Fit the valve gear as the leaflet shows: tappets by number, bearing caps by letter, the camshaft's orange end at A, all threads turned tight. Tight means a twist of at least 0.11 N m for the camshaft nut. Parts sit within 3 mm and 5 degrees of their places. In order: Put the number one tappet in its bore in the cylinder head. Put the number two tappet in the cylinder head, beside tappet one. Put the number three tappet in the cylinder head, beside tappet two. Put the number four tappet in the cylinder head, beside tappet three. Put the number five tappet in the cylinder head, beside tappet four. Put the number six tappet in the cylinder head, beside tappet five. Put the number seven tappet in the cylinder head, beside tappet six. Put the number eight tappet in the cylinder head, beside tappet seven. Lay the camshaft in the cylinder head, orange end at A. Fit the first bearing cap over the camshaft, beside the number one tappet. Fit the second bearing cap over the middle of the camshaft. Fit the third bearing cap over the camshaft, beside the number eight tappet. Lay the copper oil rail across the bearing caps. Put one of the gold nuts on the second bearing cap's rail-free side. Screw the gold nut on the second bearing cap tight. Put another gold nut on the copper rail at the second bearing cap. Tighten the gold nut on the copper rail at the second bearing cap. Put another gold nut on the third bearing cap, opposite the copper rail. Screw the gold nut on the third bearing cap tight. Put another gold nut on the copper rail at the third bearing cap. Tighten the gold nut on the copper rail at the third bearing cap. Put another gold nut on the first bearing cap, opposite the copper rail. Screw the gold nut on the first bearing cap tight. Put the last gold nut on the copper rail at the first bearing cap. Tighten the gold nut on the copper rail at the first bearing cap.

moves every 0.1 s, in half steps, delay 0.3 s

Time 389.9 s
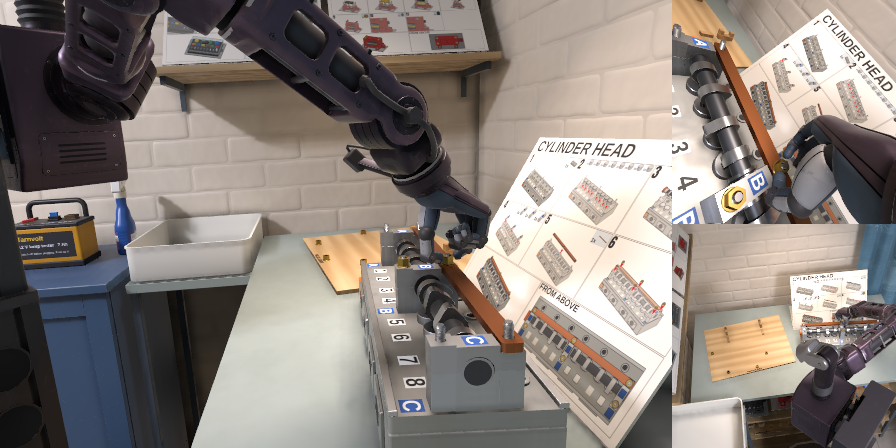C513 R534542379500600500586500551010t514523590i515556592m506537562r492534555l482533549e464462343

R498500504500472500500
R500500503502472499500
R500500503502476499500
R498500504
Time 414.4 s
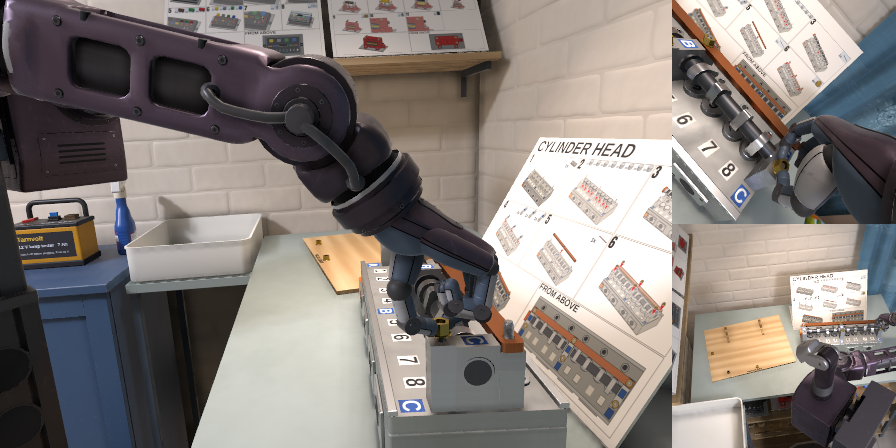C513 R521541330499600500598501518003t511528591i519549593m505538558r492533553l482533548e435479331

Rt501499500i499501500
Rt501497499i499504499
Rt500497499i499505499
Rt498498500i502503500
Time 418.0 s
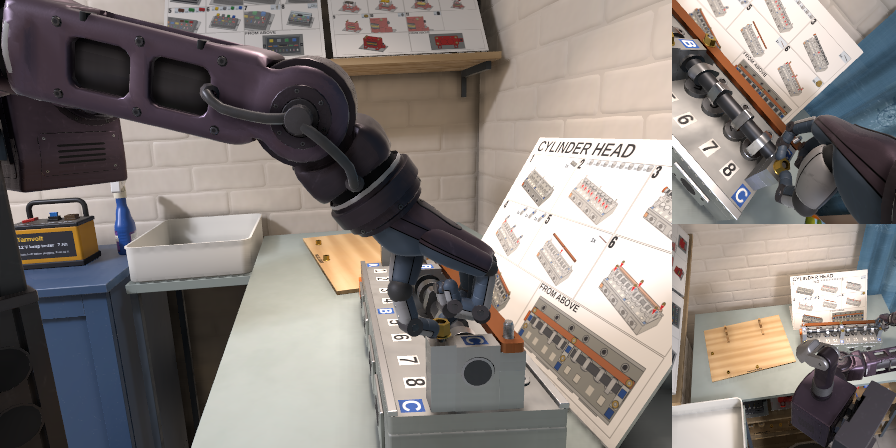C513 R521541330499600500598501518001t508529591i522547592m505538558r492533553l482533548e435479331

Rt506506497
hold
hold
Rt501498500i499501500
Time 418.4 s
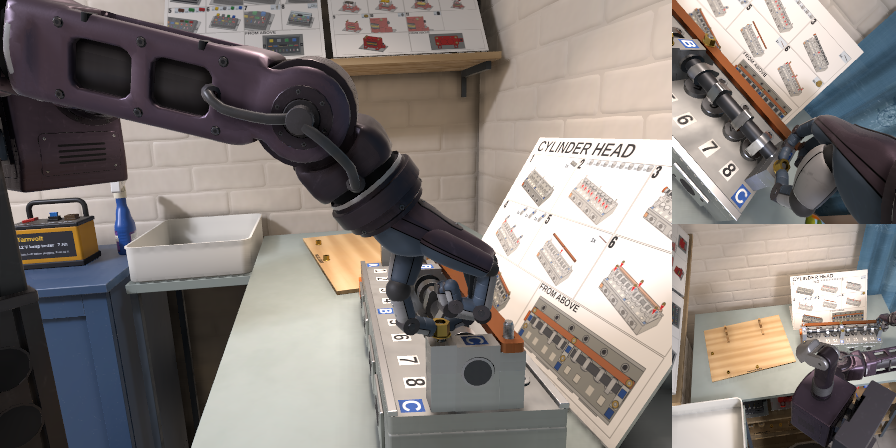C513 R521541330499600500598501518003t513528591i517549592m505538558r492533553l482533548e435479331

Rt501497499i499504499
Ri499505499
Rt497498500i502503500
Rt492499500i506500500
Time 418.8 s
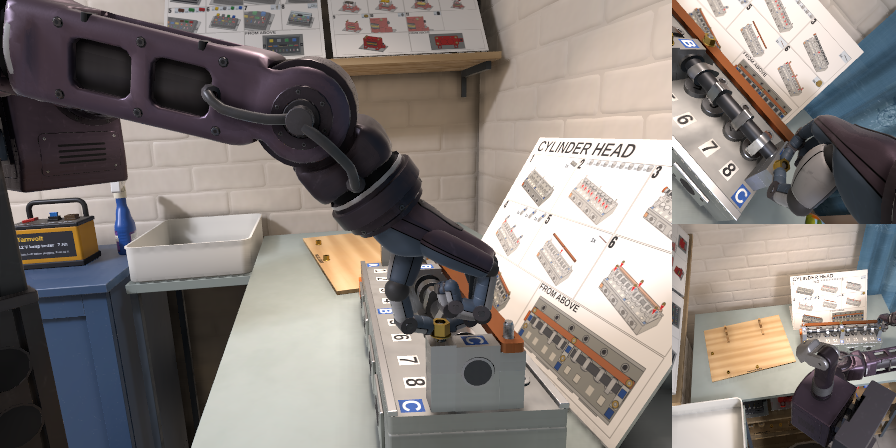C513 R521541330499600500598501518004t515527591i516550592m505538558r492533553l482533548e435479331

Rt490501500i509497500
Rt492502500i507496500
Rt497504500i503495499
Rt502507499i498493498
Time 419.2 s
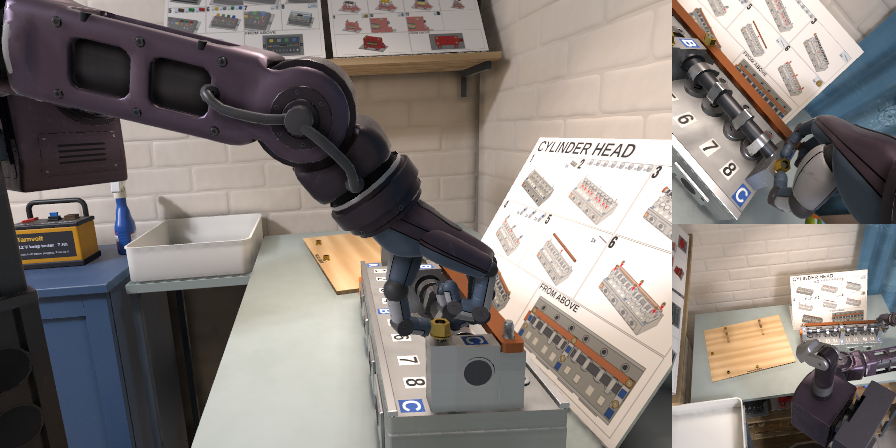C513 R521541330499600500598501518008t511525590i519553592m505538558r492533553l482533548e435479331

Rt505509498i495492497
Rt506506499
hold
Rt506505498
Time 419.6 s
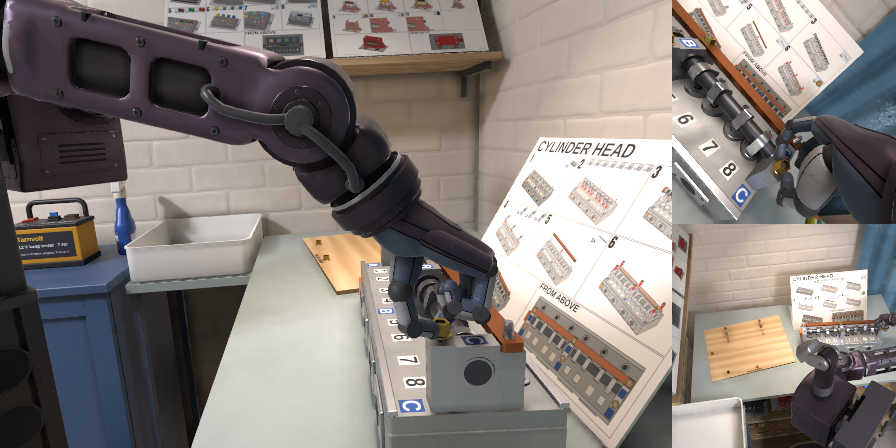C513 R521541330499600500598501518000t507529590i523547591m505538558r492533553l482533548e435479331

Ri497495497
Rt506505497i496495497
Rt506505497i496495497
Rt506506497i496494497
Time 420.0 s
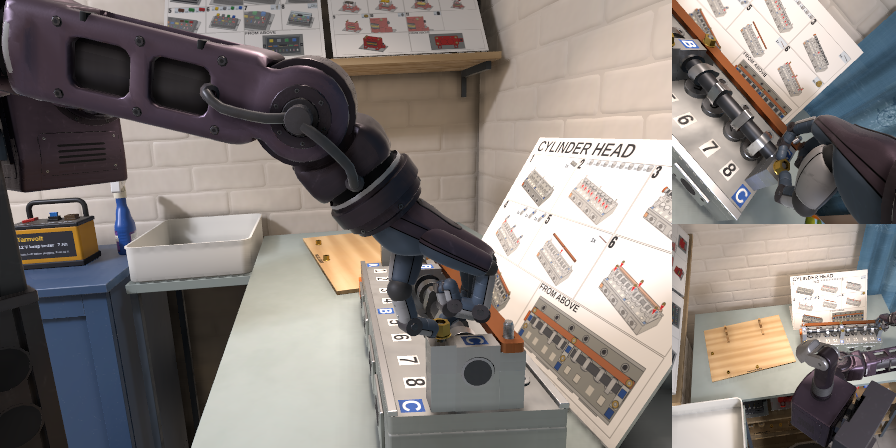C513 R521541330499600500598501518001t509529591i522548592m505538558r492533553l482533548e435479331

Rt505506497i498494497
Rt504506497
Rt501499500i499500500
Rt501497500i499503500
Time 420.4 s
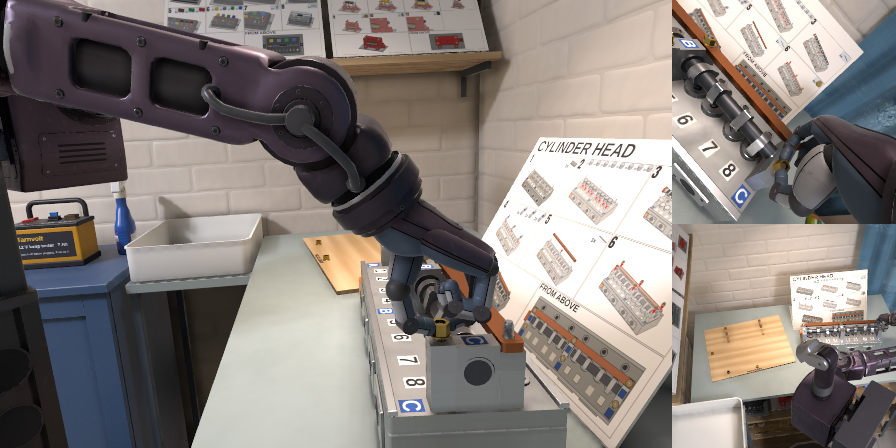C513 R521541330499600500598501518003t514528591i516549592m505538558r492533553l482533548e435479331

Ri499505500
R500500503t498498499i501504499
Rt494499499i505501499
Rt491500500i509498500
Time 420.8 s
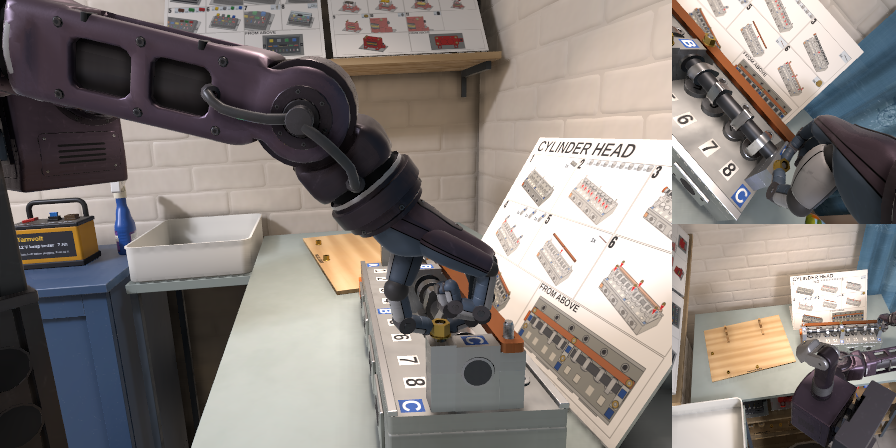C513 R521541330499600500598501518006t516526591i515551592m505538558r492533553l482533548e435479331

Rt491502500i509496500
Rt495503500i505496500
Rt500506500i499494499
Rt504508499i495492498
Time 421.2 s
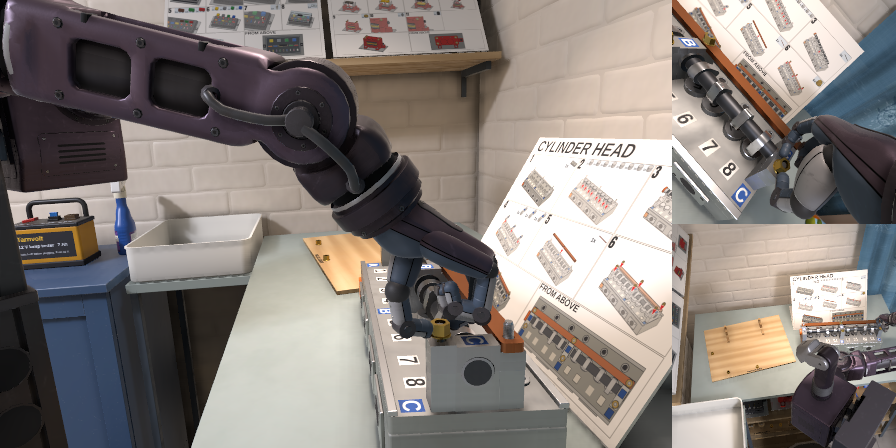C513 R521542330499600500598501518008t509525590i521553592m505538558r492533553l482533548e435479331

Rt505508498i495492497
Rt505505499
Rt506505498i497495497
Ri496495497
